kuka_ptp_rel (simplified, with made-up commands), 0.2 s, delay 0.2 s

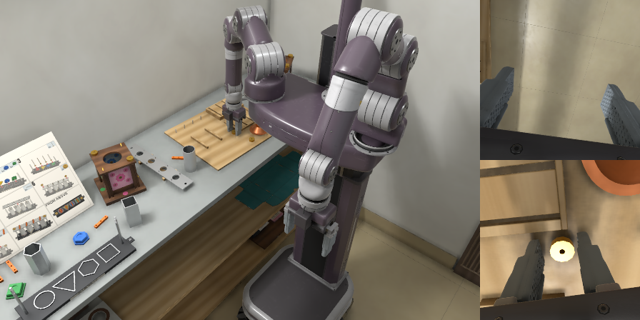R joints 122 66 40 67 2 7 -125, -126 -491 25, 1 0 -100, -1 100 0, 37. L joints 3 11 33 106 0 30 -3, 388 206 332, 0 0 -100, 0 100 0, 94. Torso joints 905. Base. Camera 959 502 1108, -57 -50 -65, -66 75 -1

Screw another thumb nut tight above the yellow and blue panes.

R: PTP_REL {A1 0.09, A2 -0.11, A3 0.19, A4 0.11, A5 0.11, A6 -0.18, A7 -0.21}
